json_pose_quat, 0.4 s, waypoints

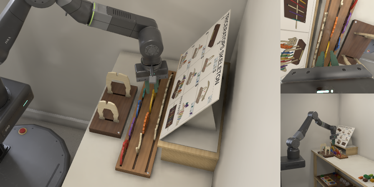R 665 187 139, 4 2 -100, -90 -43 -4, 19. Camera 880 -601 1072, -20 62 -76, 95 32 0
{"arm": {"position": [0.665, 0.187, 0.139], "rotation": [0.017, -0.846, 0.533, -0.013], "gripper": 0.019}}

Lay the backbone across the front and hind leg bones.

{"arm": {"position": [0.705, 0.219, 0.115], "rotation": [0.025, -0.737, 0.675, -0.023]}}
